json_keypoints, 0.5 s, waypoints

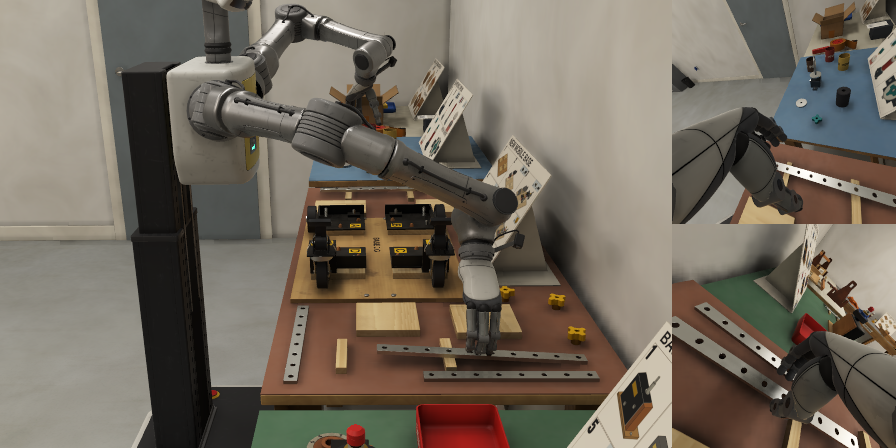R 617 -582 864, -6 2 -100, -1 -100 -2, 37, tips 14 24 134, 25 77 135, 6 77 135, -11 78 131. L 427 480 1072, 28 4 -96, 62 -77 15, 82, tips 11 -2 134, 25 -100 135, 7 -100 135, -12 -100 131. Base. Camera 393 -1780 1508, -3 94 -33, 100 3 -2
{"right": {"points": [624.0, -584.4, 984.1, 617.5, -554.0, 864.8, 617.0, -610.7, 863.8], "thumb": [14.2, 24.2, 134.4], "index": [25.0, 77.1, 135.3], "middle": [6.3, 77.0, 135.2], "ring": [-11.1, 77.7, 131.1]}, "left": {"points": [393.9, 475.4, 1187.3, 458.6, 441.1, 1079.6, 396.1, 519.6, 1064.8], "thumb": [10.6, -1.9, 134.1], "index": [25.0, -99.6, 135.4], "middle": [6.6, -99.6, 135.4], "ring": [-11.5, -99.9, 131.1]}, "base": [0.0, 0.0, 0.000]}

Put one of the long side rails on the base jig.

{"right": {"points": [621.7, -584.2, 960.4, 615.1, -554.1, 841.1, 614.7, -610.2, 840.2], "thumb": [13.8, 24.3, 134.4], "index": [25.1, 76.8, 135.1], "middle": [6.3, 77.1, 135.1], "ring": [-11.1, 77.8, 131.1]}, "left": {"points": [394.0, 475.4, 1187.3, 458.8, 441.0, 1079.6, 396.1, 519.7, 1064.8], "thumb": [10.7, -2.3, 134.1], "index": [25.0, -99.4, 135.4], "middle": [6.5, -100.1, 135.4], "ring": [-11.5, -99.8, 131.0]}, "base": [0.0, -0.1, 0.000]}
